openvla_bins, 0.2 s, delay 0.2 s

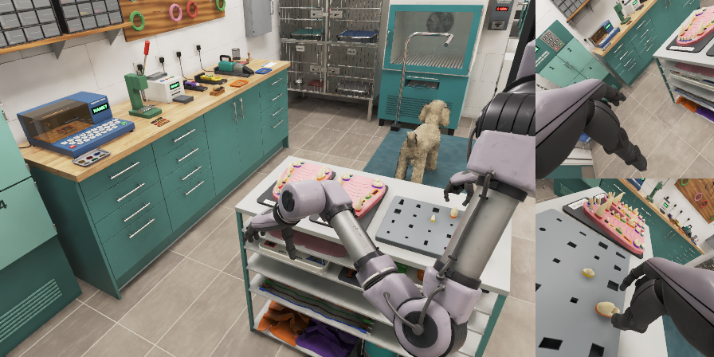R 721 83 1399, 6 86 51, -74 -30 60, 27, tips 15 17 124, 23 76 126, 5 43 74, -11 40 66, -27 38 59. L 19 166 930, 5 85 52, 69 34 -64, 96, tips 15 12 123, 26 -105 124, 5 -106 125, -16 -106 122, -40 -102 103. Base. Camera 922, -5 -85 -52

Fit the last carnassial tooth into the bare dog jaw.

128 128 128 128 128 128 73 128 128 128 128 128 128 128 128 128 128 128 128 128 128 128 128 128 128 128 128 128 255 128 128 128 128 128 128 128 128 128 128 128 128 128 128 128 128 128 128
